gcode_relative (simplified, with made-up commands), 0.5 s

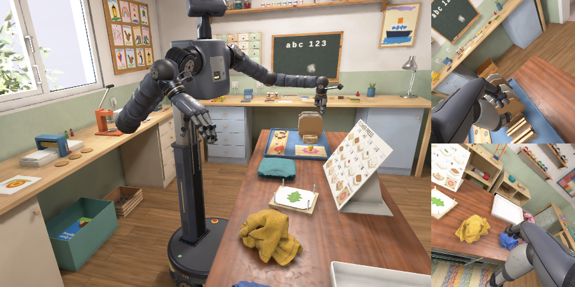R 346 -501 370, 0 0 -100, 100 0 0, 96, tips 15 -12 123, 21 106 124, 4 106 125, -13 107 122, -28 104 102. L 492 638 209, 1 0 -100, 17 -99 0, 14, tips 15 -32 125, 24 -61 125, 6 -61 125, -10 -40 66, -22 -39 60. Base. Camera 828 -1144 629, -51 79 -34, 85 53 -5

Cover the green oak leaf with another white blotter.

T1 G91 G1 X-2.9 Y-0.8 Z0.7
T2 G91 G1 X0.3 Y-0.6 Z0.5 A0.0 B0.0 C0.0 S14.4
M100 (base) -0.3 0.0 7.5
